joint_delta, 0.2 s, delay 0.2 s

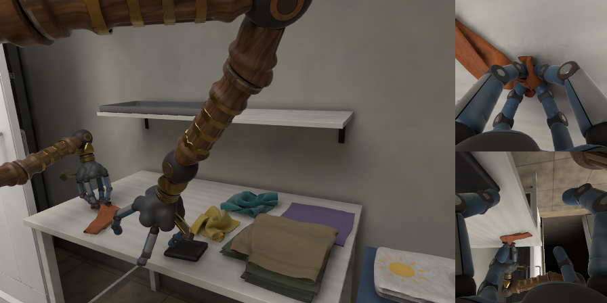R joints 56 99 -144 127 61 -8 -47, 466 -187 109, 10 56 -82, -59 70 40, 130, tips 0 -75 179, 75 0 179, 0 75 179, -75 0 179. L joints 29 28 -26 77 28 -107 -59, 699 302 23, -7 -26 -96, -51 84 -19, 18, tips 0 18 180, 15 0 181, 0 -20 181, -16 0 181. Torso joints 433. Base. Camera -96 -759 545, 85 46 -25, 47 -88 -3

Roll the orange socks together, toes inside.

R500500500500500500500501t500500500i500500500m500500500r500500500 L500498500499501501499483t500477486i464500476m500537477r530501478 B500500500
